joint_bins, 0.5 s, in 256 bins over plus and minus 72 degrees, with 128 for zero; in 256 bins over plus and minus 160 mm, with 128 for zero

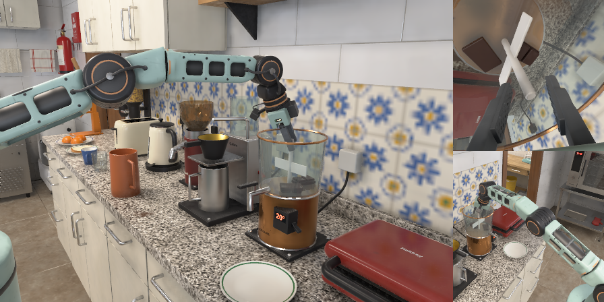R joints 53 62 -17 31 17 62 -142, 494 -716 1190, 24 -37 -90, 95 -11 30, 40. Torso joints 254. Camera -482 -681 1426, 96 15 -25, 16 -99 0

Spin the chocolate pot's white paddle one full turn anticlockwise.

122 107 124 159 131 118 122 254 128
